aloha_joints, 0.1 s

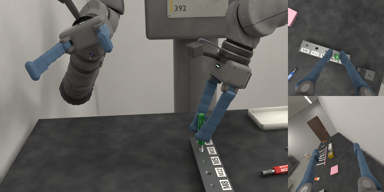R joints 20 21 -13 129 16 -73 -113, 637 -241 271, 100 0 -7, -2 -94 -34, 124. L joints 98 27 -110 104 -102 57 -15, 518 -11 75, 11 -38 -92, -96 -26 0, 25. Camera 1231 -57 421, -93 -9 -35, -8 100 -4
[1.708, 0.476, -1.920, 1.812, -1.788, 0.998, -0.264, 0.20, 0.351, 0.374, -0.229, 2.257, 0.284, -1.268, -1.976, 1.00]

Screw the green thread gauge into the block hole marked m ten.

[1.726, 0.434, -1.931, 1.932, -2.167, 1.111, 0.563, 0.20, 0.351, 0.373, -0.229, 2.257, 0.283, -1.270, -1.975, 1.00]
